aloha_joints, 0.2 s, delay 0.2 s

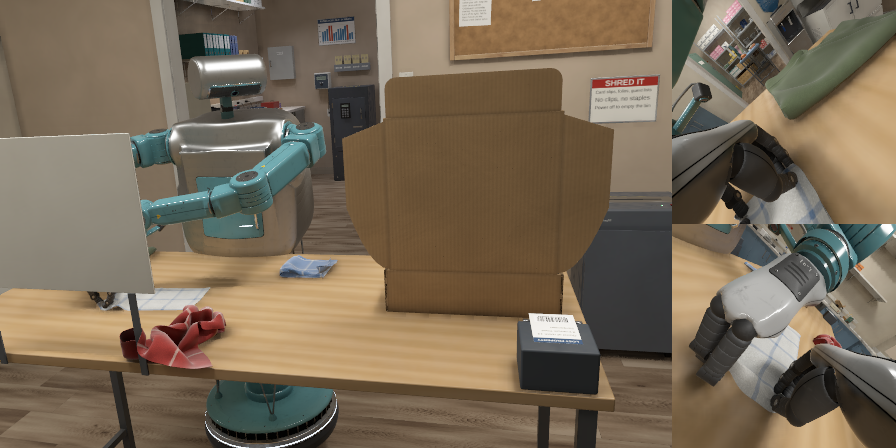R joints 92 41 -103 73 133 -54 -79, 539 -175 13, 0 8 -100, -3 100 8, 4, tips 17 40 121, 21 58 124, 4 60 124. L joints 84 -7 -93 70 81 -48 -9, 446 -186 14, 0 3 -100, -10 99 3, 5, tips 16 -39 122, 21 -58 124, 4 -60 124. Torso joints 255. Base. Camera 1636 756 536, -93 -27 -27, -26 96 -7
[1.464, -0.118, -1.629, 1.214, 1.411, -0.840, -0.152, 0.05, 0.016, -0.039, 0.122, 0.021, -0.058, 0.124, 0.004, -0.060, 0.124, 1.600, 0.711, -1.804, 1.283, 2.324, -0.949, -1.386, 0.04, 0.017, 0.040, 0.121, 0.021, 0.058, 0.124, 0.004, 0.060, 0.124, 0.255, 0.000, 0.000, 0.000]

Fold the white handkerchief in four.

[1.436, -0.080, -1.628, 1.246, 1.392, -0.791, -0.163, 0.12, 0.016, -0.034, 0.124, 0.021, -0.061, 0.125, 0.004, -0.061, 0.125, 1.590, 0.704, -1.805, 1.268, 2.324, -0.949, -1.396, 0.13, 0.016, 0.032, 0.125, 0.022, 0.060, 0.125, 0.004, 0.061, 0.125, 0.255, 0.000, 0.000, 0.000]
